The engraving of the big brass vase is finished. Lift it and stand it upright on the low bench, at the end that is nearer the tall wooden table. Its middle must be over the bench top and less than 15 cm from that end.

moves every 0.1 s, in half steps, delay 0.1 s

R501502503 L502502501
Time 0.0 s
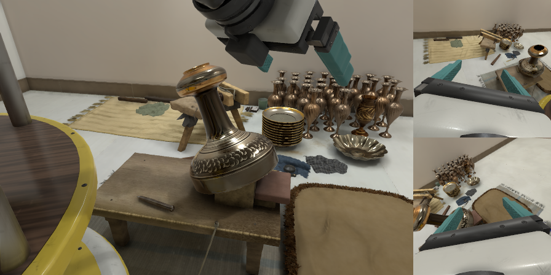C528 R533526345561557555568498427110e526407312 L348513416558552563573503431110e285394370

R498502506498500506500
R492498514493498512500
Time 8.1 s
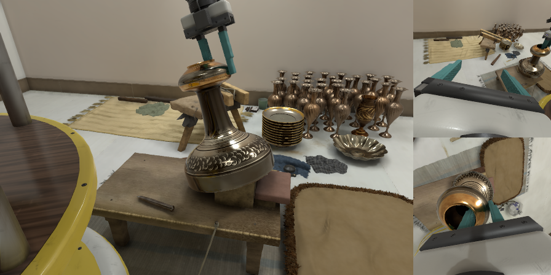C528 R509544407529592474590465475035e471398408 L348513416558552563573503431110e285393370

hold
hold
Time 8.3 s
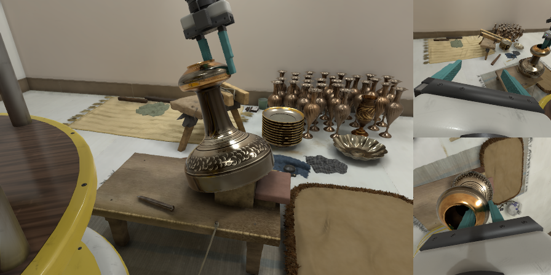C528 R509544407529592474590464475035e470399408 L348513416558552563573503431110e285393370

hold
hold
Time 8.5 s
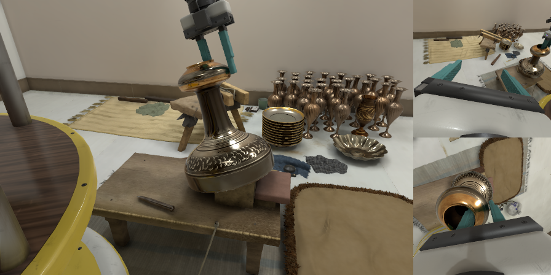C528 R509544406529592474590465475060e471399408 L348513416558552563573503431110e285393370

hold
hold
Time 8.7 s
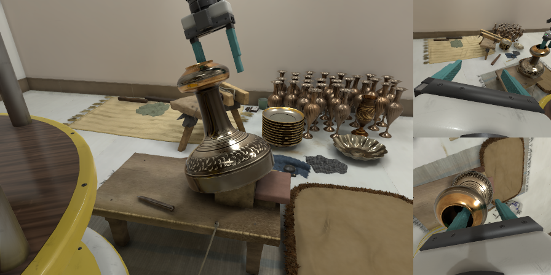C528 R509544406528592474590466475070e471399408 L348513416558552563573503431110e285393370

hold
hold
hold
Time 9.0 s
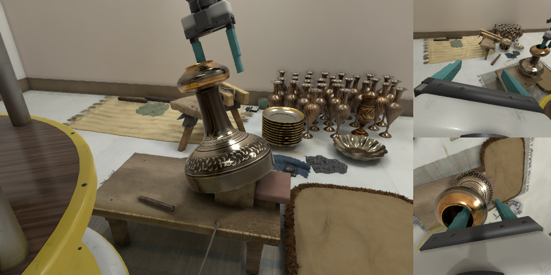C528 R509544406528593474591466475070e472398408 L348513416558552563573503431110e285393370

hold
R500504504
hold
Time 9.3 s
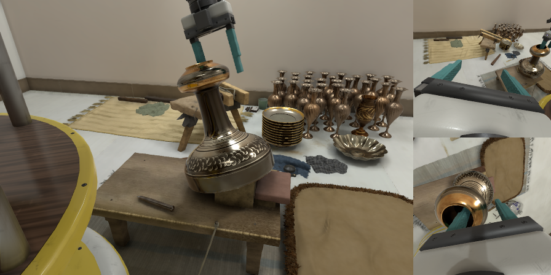C528 R509544407528593474591466475070e472398407 L348513416558552563573503431110e285393370

hold
R500516500500500504500
